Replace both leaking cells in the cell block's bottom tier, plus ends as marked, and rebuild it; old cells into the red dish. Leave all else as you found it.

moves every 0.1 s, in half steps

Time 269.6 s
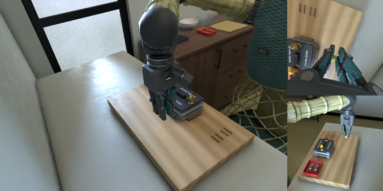C537 R507589352499600500415499448014e532529470

R587486551e489462563
R591500552e491470559
R587502551e493474553
R571500542e497480540
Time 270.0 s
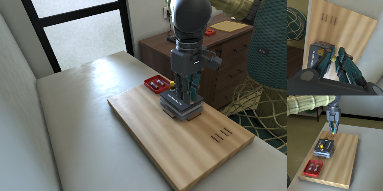C537 R526587362499600500415499448014e531521483

R552500530e498486527
R528502516
hold
hold
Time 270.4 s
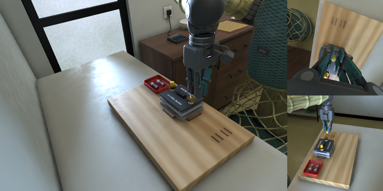C537 R533587367500600500415500448014e531519486

hold
R497512514500498500500
R493524527
R495526524
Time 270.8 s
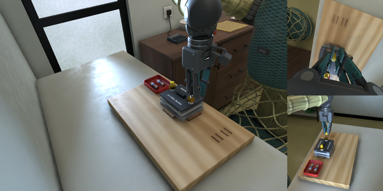C537 R532590369500600500415500447014e530519489

R499518508
R501512498
R501510498
hold
